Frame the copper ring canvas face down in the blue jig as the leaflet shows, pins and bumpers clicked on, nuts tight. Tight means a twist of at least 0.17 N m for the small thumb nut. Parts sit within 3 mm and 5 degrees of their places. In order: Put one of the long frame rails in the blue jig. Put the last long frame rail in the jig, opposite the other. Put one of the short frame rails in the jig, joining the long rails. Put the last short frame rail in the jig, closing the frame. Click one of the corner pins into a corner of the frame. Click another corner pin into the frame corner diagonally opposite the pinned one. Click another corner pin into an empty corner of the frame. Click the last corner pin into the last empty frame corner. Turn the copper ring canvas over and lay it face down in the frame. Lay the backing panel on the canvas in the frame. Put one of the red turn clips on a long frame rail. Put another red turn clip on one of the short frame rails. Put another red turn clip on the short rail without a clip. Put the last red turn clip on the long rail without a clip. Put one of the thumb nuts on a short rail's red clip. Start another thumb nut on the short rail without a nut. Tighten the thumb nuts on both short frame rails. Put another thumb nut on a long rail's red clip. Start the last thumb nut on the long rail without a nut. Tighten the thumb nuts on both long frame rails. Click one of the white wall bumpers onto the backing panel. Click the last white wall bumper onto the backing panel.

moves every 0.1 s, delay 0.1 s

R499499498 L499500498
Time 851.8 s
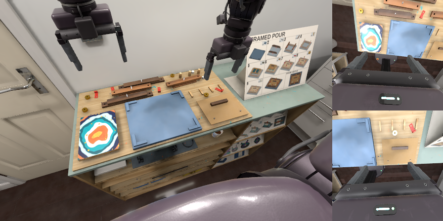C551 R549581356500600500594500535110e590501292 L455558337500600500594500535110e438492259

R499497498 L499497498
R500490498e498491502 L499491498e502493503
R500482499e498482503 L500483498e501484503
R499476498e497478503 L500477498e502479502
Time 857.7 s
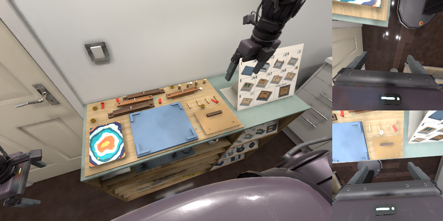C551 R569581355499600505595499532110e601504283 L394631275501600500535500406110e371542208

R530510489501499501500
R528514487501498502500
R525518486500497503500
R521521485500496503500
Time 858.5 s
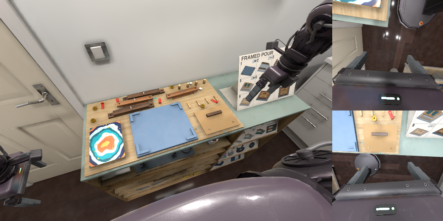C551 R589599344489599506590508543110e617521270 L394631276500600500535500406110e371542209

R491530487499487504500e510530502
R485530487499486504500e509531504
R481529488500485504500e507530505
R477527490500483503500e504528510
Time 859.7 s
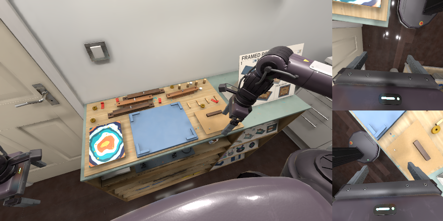C551 R561629334481598493527512595110e621551281 L394630275500600500535500406110e371542208

R483505498504481497500e492505518
R487503498504482496500
R489501498504483496500
R491501499504484496500e492493515 Le500499501
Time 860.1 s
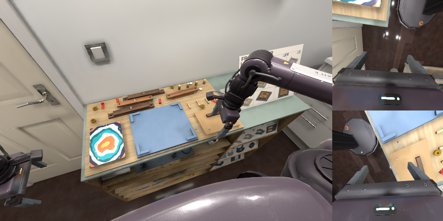C551 R555632333486599494502507600110e618554289 L394631275500600500535500406110e371542209

R494500500503485496500e492489513
R496499501504484495500e492488514
R498498501504485495500e492489513 Le501498503
R499498501503490496500
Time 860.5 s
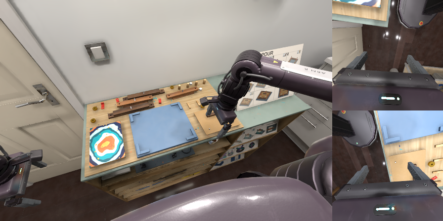C551 R551632334493600496480502598110e615552294 L394631275500600500535500406110e371542209

R500499500502493497500
R500499500502494497500
R501499500501495498500
R500499499500497499500e497495504
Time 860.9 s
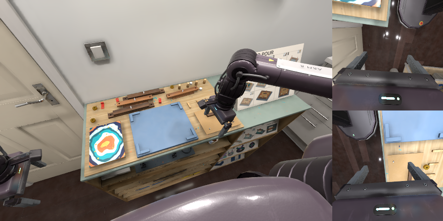C551 R551631334499600500467500594110e613550297 L394630275500600500535500406110e371541208

R500499499
hold
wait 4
R501499498
hold
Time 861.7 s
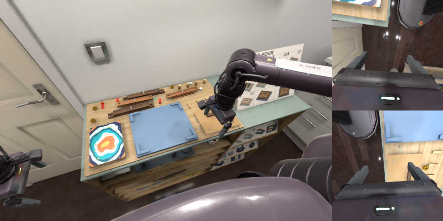C551 R551631334500600499465500594110e612549297 L394631275500600500535500406110e371541208

hold
hold
B503496499
B509485497
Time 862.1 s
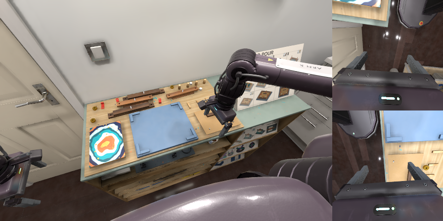C551 R551631334500600499465500594110e613549297 L394631275500600500535500406110e371541208

B517472494
R504503503500500500500 B523461491
R506503504 B526456489
B526456490
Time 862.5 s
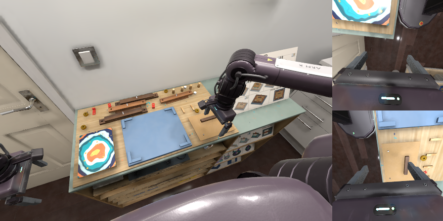C551 R552630335501600500465500594110e614549299 L395631277501600500535500406110e373541212

B523462492
B516473494
B508487497
hold
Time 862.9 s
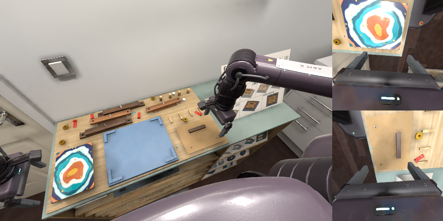C552 R550631333500600499465500594110e610549294 L393630274500600499534500406110e369542205

hold
hold
hold
hold
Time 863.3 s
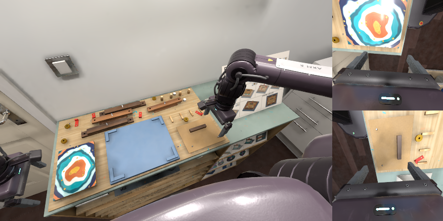C551 R552630334500600500465500594110e614549298 L394631276501600500535500406110e372542209

hold
hold
hold
hold
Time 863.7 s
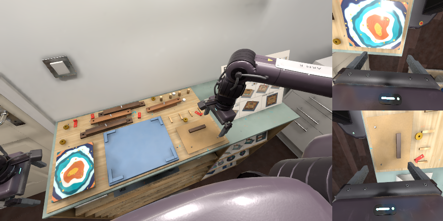C551 R551631334500600500465500594110e612549297 L394631275500600500535500406110e371541208

R487500503501503501460
R473502509501507502460
R460503514501511502460e470485533
R451502518502513502500
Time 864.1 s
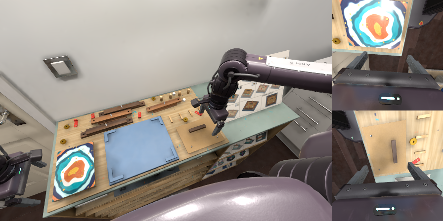C551 R543631337499600501472499596110e609548302 L394630276500600500535500406110e371541209

R447501519503513503500
R446502517502514504460
R447502517502514504460
R448502518502514504460
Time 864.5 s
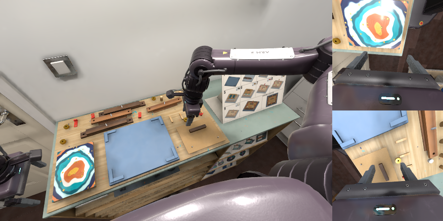C551 R520632345495600504493495600063e592543317 L394630275500600500535500406110e372541208

R448502519502514504466e455500521
R447502519501514505500e455500517
R447503518501514505500
R448503518501514504500
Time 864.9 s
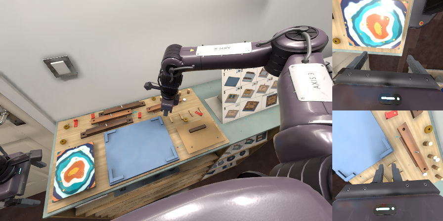C551 R496634354491599507515494599022e573543326 L394631275500600500535500406110e372541208

R448501518502514504500
R448502518502513505500
R448502519501513505500
R448502519501514505500
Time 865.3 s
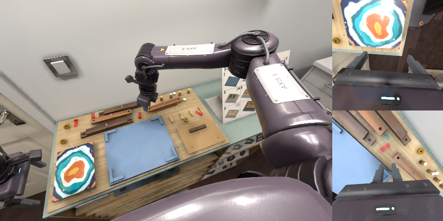C551 R473635362487598511536494593022e552547329 L394630275500600500535500406110e372542208

R448502519501514505500
R450502519501513505500
R455502517500512505500e442509481
R461503515500511504500e439509473
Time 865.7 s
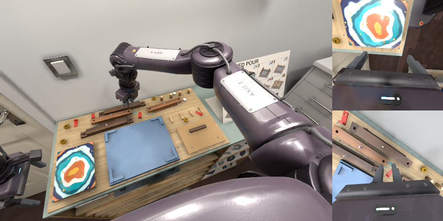C551 R450637370482597514555498584022e529552326 L395630275500600500535500406110e372542208

R471505512501508503500e447512470
R483511507501505502500e460516472
R494510503e475515480
R500503501501500501500e489508490
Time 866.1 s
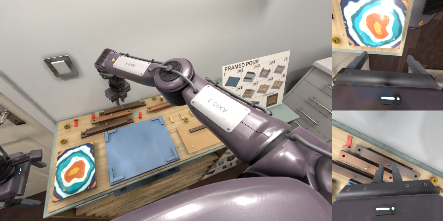C551 R438641375481597516564500577022e508556315 L395631275501600500535500406110e372541208

Re496504496
hold
hold
R504504497
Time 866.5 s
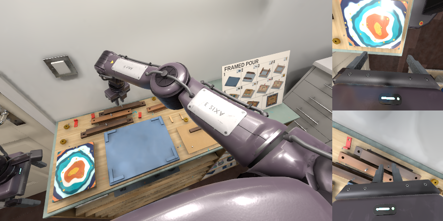C551 R437641376480597516563500577022e505558313 L395631275500600500534500406110e372541208

R506511497
R507516498
R506516498
R503510497e495507496
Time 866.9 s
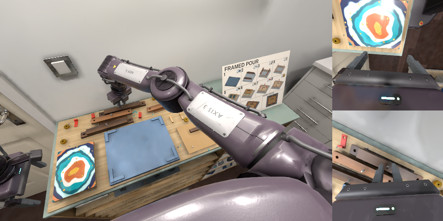C551 R438647376480597516563500577022e505561313 L395631275501600500535500406110e372541208

Re499502498
R504499498
R504499498500500500478
hold
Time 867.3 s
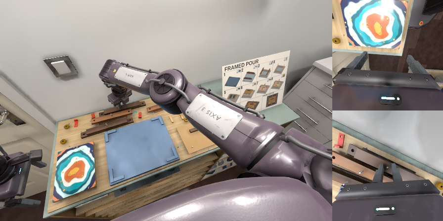C551 R438649376480597516563500577022e505562312 L395631275501600500535500406110e372542208

hold
hold
hold
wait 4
R504496497
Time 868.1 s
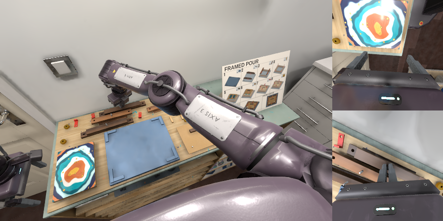C551 R438649376480597516563500577005e504562312 L395631275501600500535500406110e372541208

R504486497
R504474496
R507467493
R510467488500499500500
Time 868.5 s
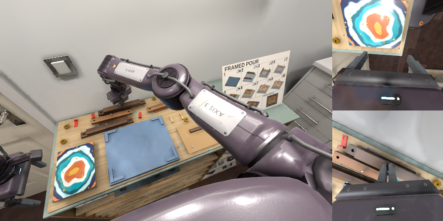C551 R438644376480597517563500577005e507558315 L395631275501600500535500406110e372541208

R515477478500494498500
R519488470501487496500
R517495473502478494500
R513498480501472492500
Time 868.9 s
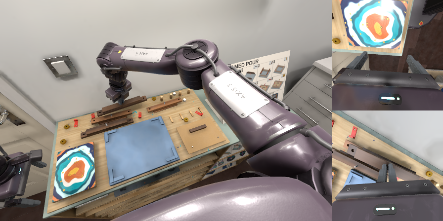C551 R443634368482597516555497583005e521548323 L395631275501600500535500406110e372542208

R509500484501469492500e493488496
R508500486501468492500
R509499487501469493500
R509499488500469493500
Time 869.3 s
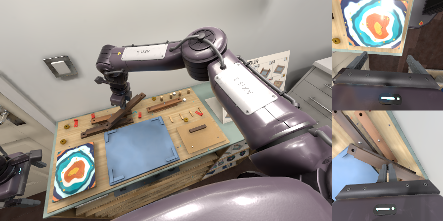C551 R447634361487598512518491598005e522543323 L395631275501600500535500406110e372542208

R509499489500469493500
R508499490499468494500
R507500490498468494500
R507499490498469495500
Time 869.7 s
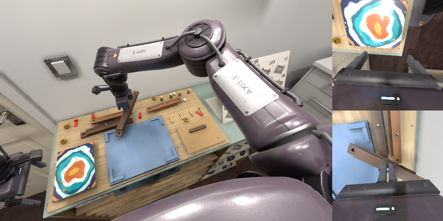C551 R451634356493600505463493593005e520539321 L395631275501600500535500406110e372541208

R507499490498469495500e490491492
R508499491498468496500e489494493
R507499490497468496500e491500495
R508498491496468496500e491504496
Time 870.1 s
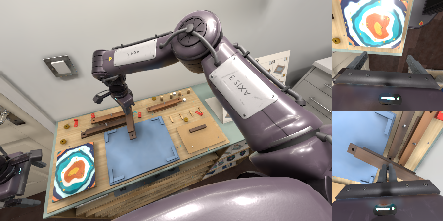C551 R453634352499600501428499569005e517535319 L395631275501600500535500406110e372541208

R508499490496468497500e491506497
R507499490495468497500e492504496
R507499491495468498500e492503496
R507499491495469498500e491502495
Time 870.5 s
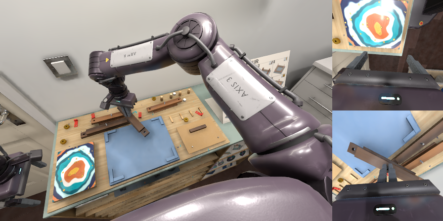C551 R456634348506600495402507521005e515536318 L395631275501600500535500406110e372541208

R507499490494469498500e488501493
R507499491493468499500e490502494
R508499491493468500500e491502495
R508500490492469500500e490502494
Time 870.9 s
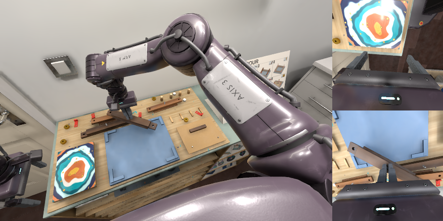C551 R458634345512599490404509472005e512535316 L395631275501600500535500406110e372541208

R507502490492469500500e489504494
R507505491492470500500e488505493
R506511493494478500500e489511495
R504514496496488501500e492516498
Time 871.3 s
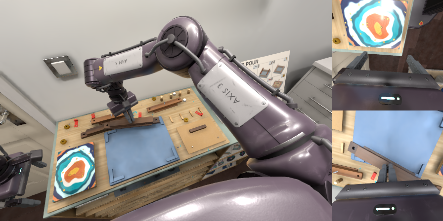C551 R460635341518597485428503431005e509536314 L395631275501600500535500406110e372541208

R503510497498495500500e495512499
hold
hold
hold
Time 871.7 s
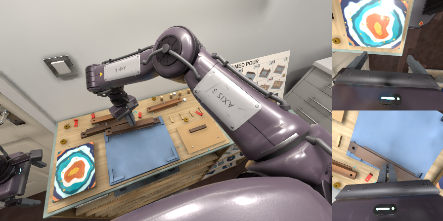C551 R461639340520597484436500423005e508539314 L395631275501600500535500406110e372541208

hold
hold
R503499500
hold
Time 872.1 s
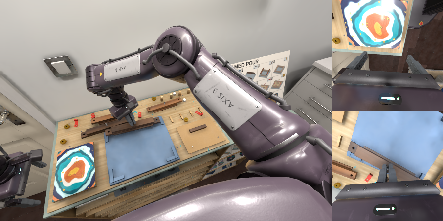C551 R461639340520597484436500423005e508539314 L395631275501600500535500406110e372541208

R503499499
hold
hold
R502500498500498500500
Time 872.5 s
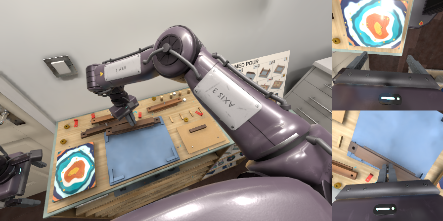C551 R462639340520597484436500423005e508539314 L395631275501600500535500406110e372541208

R503501498500496499500
R504501498501495498500
R503501498501496498500
R503504498
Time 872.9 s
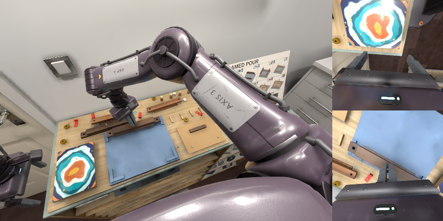C551 R462640340523596486441502419005e507539313 L395631275501600500535500406110e372541208

R502507499
R501505499500500500500
R500502498
R500501498500500501500
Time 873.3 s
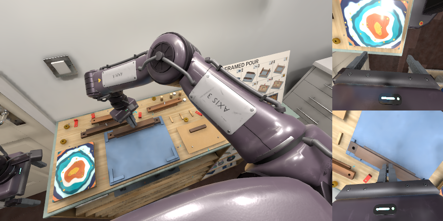C551 R462643340524596486442503419005e505541313 L395631275501600500535500406110e372541208

R501502498499500502500
R502503498499500503500e505508505
R502504499499500503500e506511507
R501503501499500502500e501509503
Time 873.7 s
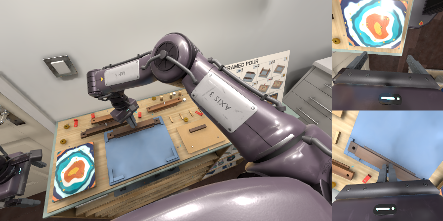C551 R462643340522597485442501419005e506542314 L395630275501600500535500406110e372541208

R501501503e496505498
hold
hold
hold
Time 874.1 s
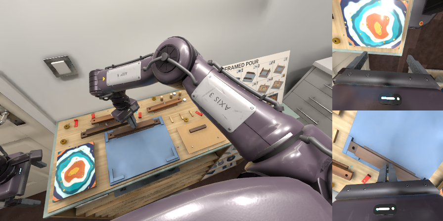C551 R462645341520597484442499419005e507544315 L395631275501600500535500406110e372542208

hold
hold
R502499500500500501517
hold
hold
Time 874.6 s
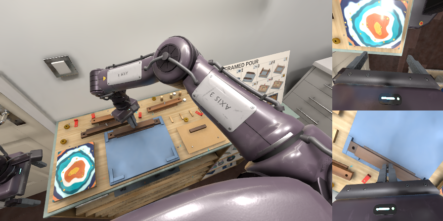C551 R462645341520597484442498419005e508544315 L395631275501600500535500406110e372541208

hold
hold
hold
hold
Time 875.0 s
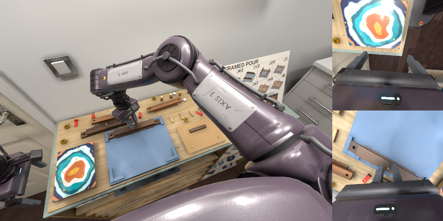C551 R462645341519597484442498419022e508544315 L395631275501600500535500406110e372541208

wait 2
R502487499 L507500513500509500460e500494521
R504475501501501500500 L514502529500519500460e501488541
R512473511503504501500 L520504542500527500460e506480556
R522479522505508503500 L524504551501532500500
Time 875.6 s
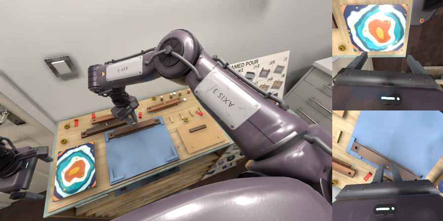C551 R462641341519597485442499419022e509540316 L396631280501600500525500403110e372539217

R532488532508512505500 L526504555501535501500
R539496539510515506500 L526504555501535500460e520499560
R540499542511516507500 L526504555501535500460e524505557
R539499541510516507500 L524504553501535500460e530501554
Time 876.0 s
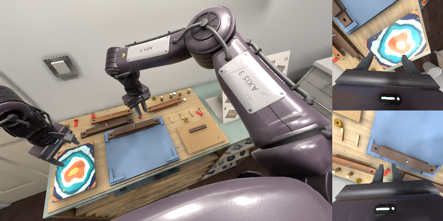C551 R474634354511599494428504430022e526534323 L407634305500600499470499405072e379533244

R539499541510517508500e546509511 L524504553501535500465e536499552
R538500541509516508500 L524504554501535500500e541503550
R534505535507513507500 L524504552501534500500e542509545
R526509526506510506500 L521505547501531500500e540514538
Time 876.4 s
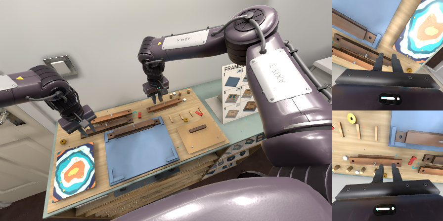C551 R490634373499600507413503451022e548536327 L418636329500600499425500434022e394533266

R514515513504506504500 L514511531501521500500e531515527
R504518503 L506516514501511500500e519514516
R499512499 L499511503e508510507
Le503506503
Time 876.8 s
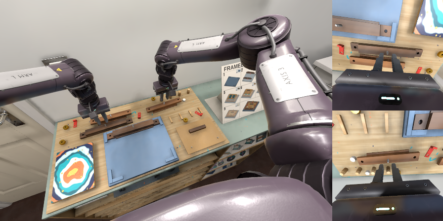C552 R497641380494599513408500460022e554540327 L424641343500600499407500463022e406538277

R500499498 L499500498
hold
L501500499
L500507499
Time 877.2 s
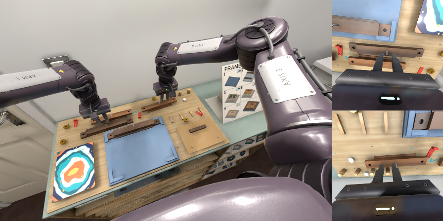C551 R497641381494599513409500460022e554540328 L425642344500600500407500463022e407539278

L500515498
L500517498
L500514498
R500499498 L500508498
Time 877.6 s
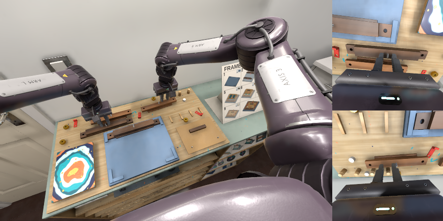C551 R497641381494599513409500460022e554540328 L425647344500600500407500463022e407543279

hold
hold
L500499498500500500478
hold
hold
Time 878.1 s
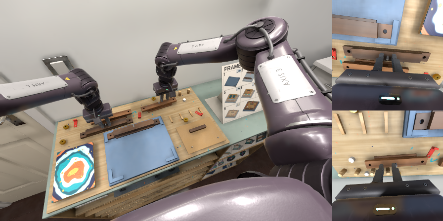C551 R497641381494599513409500460022e554540328 L425650344500600500407500463022e407544279

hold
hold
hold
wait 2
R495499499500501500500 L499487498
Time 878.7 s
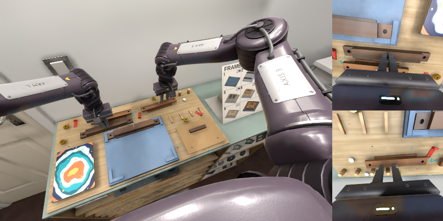C551 R497641381494599513409500460022e554540328 L425650344500600500407500463005e407544279

R489499499 L500474498
R487499498 L503468496
R489499499500501500500 L508469491
R493499499 L519476481
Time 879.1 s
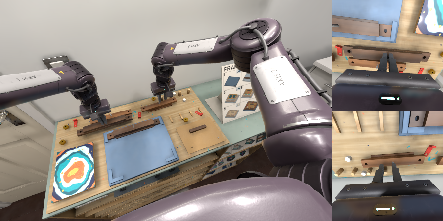C551 R494642381495599513408500460022e551541328 L425641343500600500407500463005e406539277

L531485472
R501499498 L538493465
L540498463500501500500
L541500462
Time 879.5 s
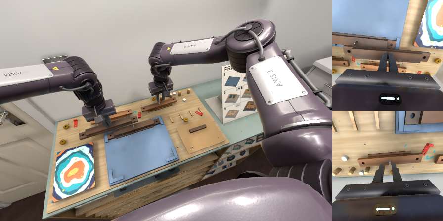C551 R492642381495599513408500461022e549541328 L437634333500600500407500463005e402534273

L541499462
L541499462
L541500462499501500500
L541500462
